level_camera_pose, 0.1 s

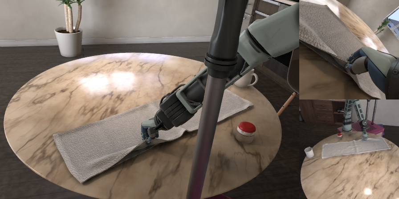R 29 573 703, 0 100 0, -59 0 81, 0, tips 16 43 101, 19 50 106, 4 43 104, -11 41 103, -23 42 92. Camera 1337, 3 50 87, 100 -5 0
R507643426500600500441500581000t500500500i500500500m500500500r500500500l500500500

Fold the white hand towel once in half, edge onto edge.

R508643425500600500441500581000t497499500i498492497m500502500r500507500l500505500
